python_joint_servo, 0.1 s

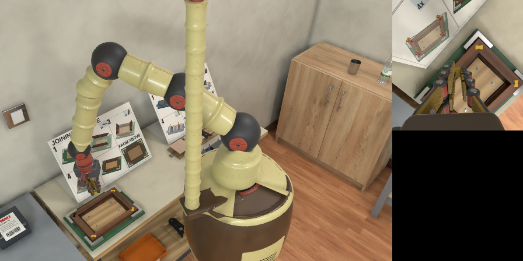R joints -54 56 3 102 -31 20 107, 410 438 99, 15 -10 -98, -42 -91 3, 9. Torso joints 423. Base. Camera -712 530 1299, 69 -34 -64, -42 -91 3
arm.servo_j([-0.940, 0.983, 0.060, 1.780, -0.535, 0.354, 1.874])
arm.gripper.move(0.009)
torso.move(0.423)
base.move(0.000, 0.000, 0.000)

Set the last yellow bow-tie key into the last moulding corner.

arm.servo_j([-1.029, 1.038, 0.033, 1.676, -0.421, 0.428, 1.843])
arm.gripper.move(0.000)
